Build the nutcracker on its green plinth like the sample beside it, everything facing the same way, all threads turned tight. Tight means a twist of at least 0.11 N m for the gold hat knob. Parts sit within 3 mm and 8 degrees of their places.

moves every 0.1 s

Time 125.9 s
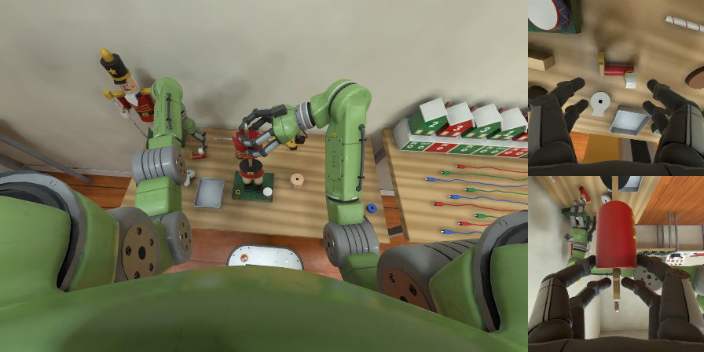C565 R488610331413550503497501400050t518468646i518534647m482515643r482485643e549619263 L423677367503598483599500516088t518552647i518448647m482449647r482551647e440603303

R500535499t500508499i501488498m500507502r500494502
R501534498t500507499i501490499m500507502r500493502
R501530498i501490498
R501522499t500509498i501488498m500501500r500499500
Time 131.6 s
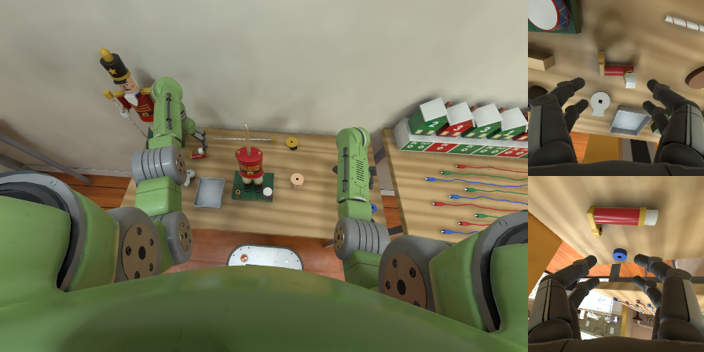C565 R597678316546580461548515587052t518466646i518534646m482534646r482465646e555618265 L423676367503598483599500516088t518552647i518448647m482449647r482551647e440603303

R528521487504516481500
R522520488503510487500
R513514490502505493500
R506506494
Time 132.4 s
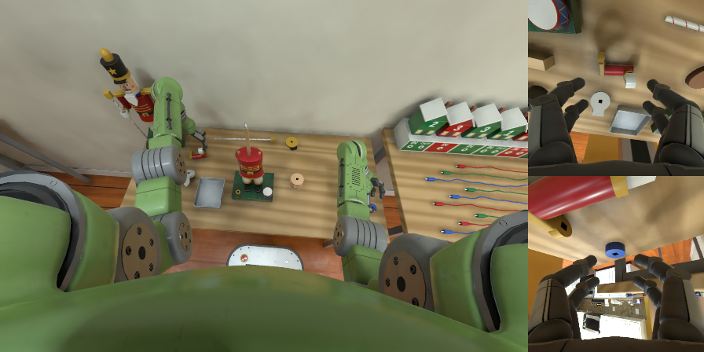C565 R607686311554571455564500577052t518466646i518534646m482534646r482465646e556622266 L423676367503598483599500516088t518552647i518448647m482449647r482551647e439603303

R504505496
R508510493
R510513490499500499500
R510513490t500502500i500498500m500497500r500502500
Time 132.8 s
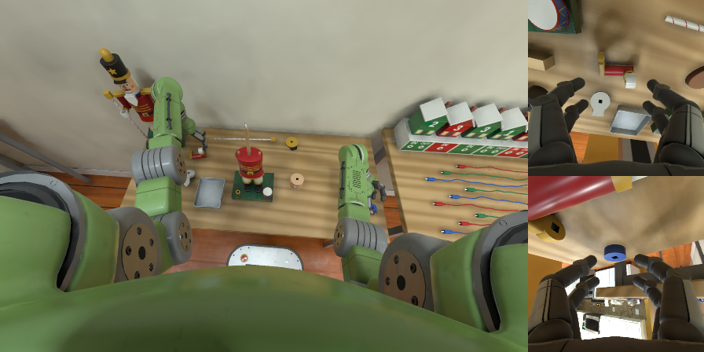C565 R610690309554571455564500577052t518466646i518534646m482534646r482465646e557623265 L423676367503598483599500516088t518552647i518448647m482449647r482551647e439603303

R509512491500499500500t500508500i500492500m500492500r500508500
R507508494t500511500i500489500m500488500r500512500
R503504496t500511500i500489500m500489500r500512500
Rt500502500i500497500m500496500r500503500
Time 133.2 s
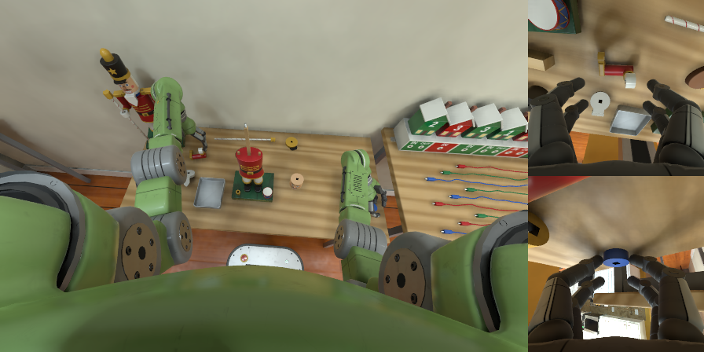C565 R613693307555571455563500578034t518476646i518526646m482524646r482476646e557625264 L423676367503598483599500516088t518552647i518448647m482449647r482551647e439603303

Rt500504499i500491498m500493498r500506498
R500502498t500507497i500486496m500490496r500510496
Ri500486496m500490496
Rt500510498i500485497m500492498r500508498
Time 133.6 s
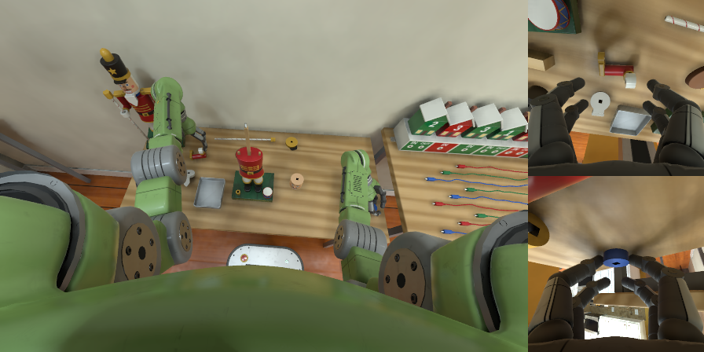C565 R613693307555571456563500578032t518476646i518525646m482514643r482485643e557625264 L423676367503598483599500516088t518552647i518448647m482449647r482551647e440603303

Rt500509498
R499499498
R497488499499498500500i500486496
R493474501499494500500
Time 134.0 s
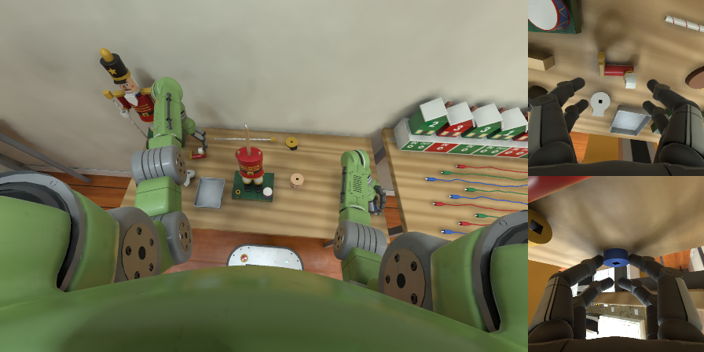C565 R612692306556570456562500578031t518477646i518524647m482510643r482489643e557625263 L423676367503598483599500516088t518552647i518448647m482449647r482551647e439603303

R482461508500485500500t500507498i500490497m500504501r500496501
R470455514500476500500i500489497m500503501r500497501
R460453519500470500500t500509497i500487496m500501500r500499500
R456455521500468500500t500510497i500486495m500498499r500502499e491494470
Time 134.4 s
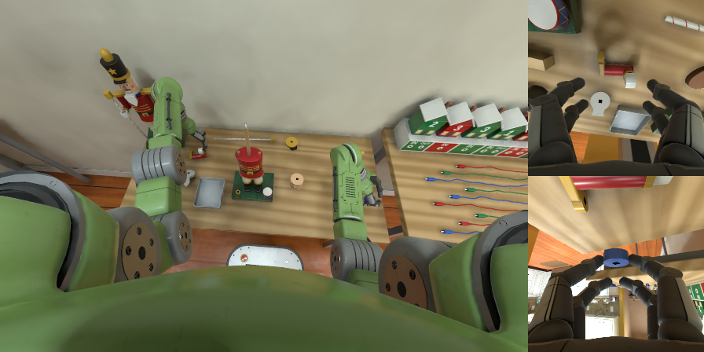C565 R603677311565571471541500591031t518476646i518524647m482512643r482486643e551621252 L423676367503598483599500516088t518552647i518448647m482449647r482551647e439603303

R456457521500466500500e496495472
R457459521500466500500i500486496r500502500
R459460521500466500500
R460462520500466500500
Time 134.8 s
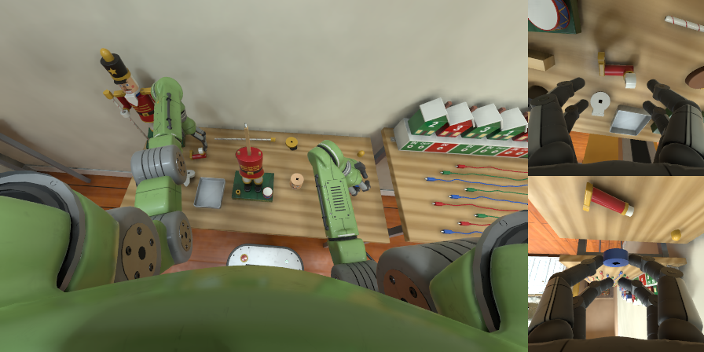C565 R583657322570571509488500599031t518477646i518524646m482510642r482489643e551619241 L423676367503598483599500516088t518552647i518448647m482449647r482551647e440603303

R461462519500465500500e505499485 Le500499501
R462462519500465500500
R463463519500466500500
R464463519500466500500
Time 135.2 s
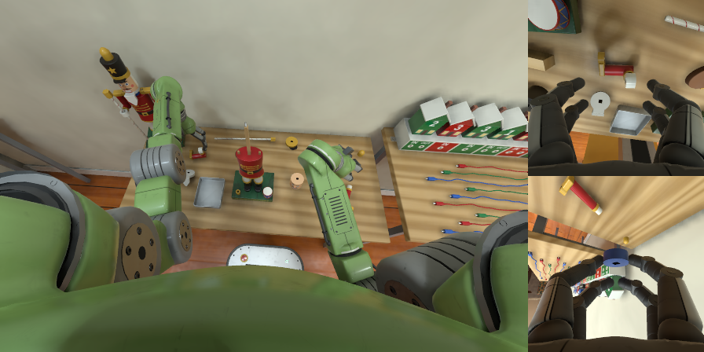C565 R567641332557571541442500581031t518477646i518524646m482510642r482489643e553617235 L423676367503598483599500516088t518552647i518448647m482449647r482551647e440602304

R464464518500466500500
R463464516500466500500
R462464512500465500500
R461464508500465500500
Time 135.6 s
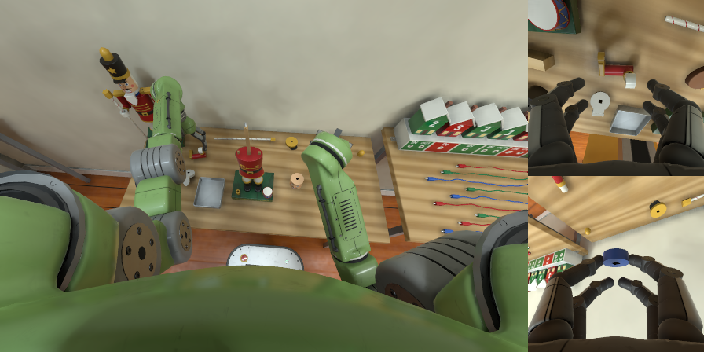C565 R550626339531571563410500544031t518477646i518524646m482510642r482489643e554615234 L423676367503598483599500516088t518552647i518448647m482449647r482551647e440602303

R459464503501466500500
R457464498501466501500
R456466494500465501500
R456466493499465500500
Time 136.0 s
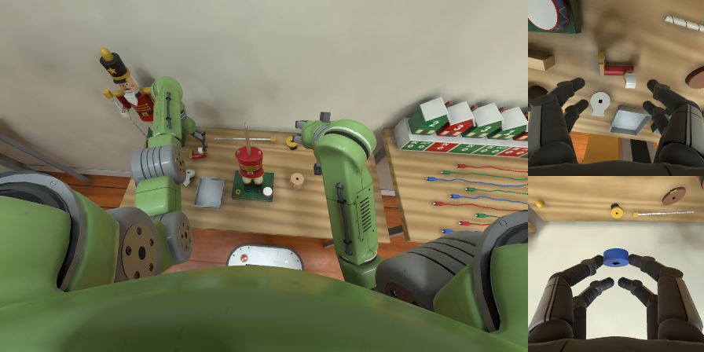C565 R531611339497570571400500496031t518477646i518524646m482510642r482489643e553612235 L423676367503598483599500516088t518552647i518448647m482449647r482551647e440602304

R454465492499465500500
R452464491500466501500
R450462491500466501500
R449462492499466500500
